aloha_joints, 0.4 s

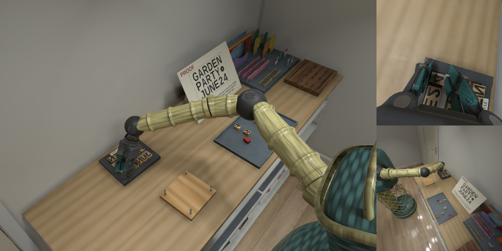R joints 94 25 66 72 -57 -54 -59, 902 -27 51, -1 43 -90, 100 4 0, 38. Torso joints 696. Base. Camera 124 343 1149, 50 -50 -71, -70 -71 1
[1.635, 0.443, 1.151, 1.258, -0.986, -0.947, -1.029, 0.34, 0.696, 0.000, 0.000, 0.000]

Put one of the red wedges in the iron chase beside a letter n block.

[1.677, 0.461, 1.133, 1.290, -0.980, -0.958, -0.982, 0.34, 0.696, 0.000, 0.000, 0.000]
